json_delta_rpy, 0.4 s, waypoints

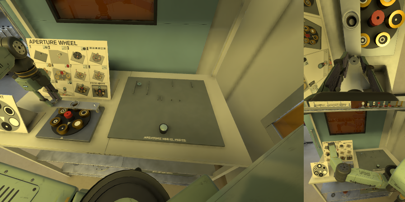R 798 185 884, 0 0 -100, -79 61 0, 33. Base. Camera 225 -38 1309, 59 -32 -74, -48 -88 0

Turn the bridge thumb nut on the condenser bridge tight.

{"arm": {"position": {"x": -0.1, "y": 0.2, "z": -0.1}, "rotation": {"roll": 0.0, "pitch": 0.0, "yaw": -0.1}, "grip": 0.11}, "base": {"forward": 0.1, "left": 0.0, "turn_left": 0.0}}
